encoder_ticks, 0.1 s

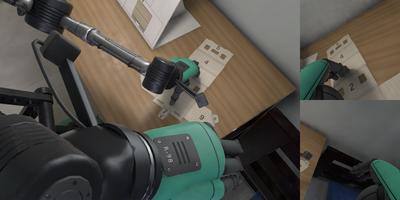R joints 46 69 -16 135 68 -98 47, 405 -254 330, 0 0 -100, 100 0 0, 96, tips 15 -12 123, 21 106 124, 4 106 125, -13 107 122, -28 104 102. L joints 44 1 -58 73 -4 -94 86, 534 -6 17, 0 0 -100, -81 -58 0, 96, tips 15 12 123, 21 -106 124, 4 -106 125, -13 -107 122, -28 -104 102. Torso joints 297. Base. Camera 362 -306 659, 9 41 -91, 96 -28 -3
2570,2829,1871,3584,2817,935,2584,96,15,-12,123,21,106,124,4,106,125,-13,107,122,-28,104,102,2551,2061,1391,2880,2008,982,3031,96,15,12,123,21,-106,124,4,-106,125,-13,-107,122,-28,-104,102,297,0,0,2048

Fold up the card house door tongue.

2571,2828,1871,3584,2816,935,2584,96,15,-12,123,21,106,124,4,106,125,-13,107,122,-28,104,102,2550,2060,1391,2875,2007,986,3032,96,15,12,123,21,-106,124,4,-106,125,-13,-107,122,-28,-104,102,297,0,0,2048
